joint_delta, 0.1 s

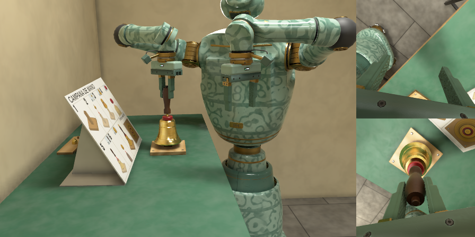R joints 124 43 -100 118 -107 106 -131, 434 -167 210, 1 -1 -100, -16 -99 1, 28. L joints 118 31 -97 92 142 -112 -23, 527 143 217, -1 0 -100, 87 -50 -1, 80. Torso joints 254. Base. Camera 1435 454 417, -84 -48 -24, -49 87 -2

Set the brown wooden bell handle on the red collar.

R492501498504495493506490
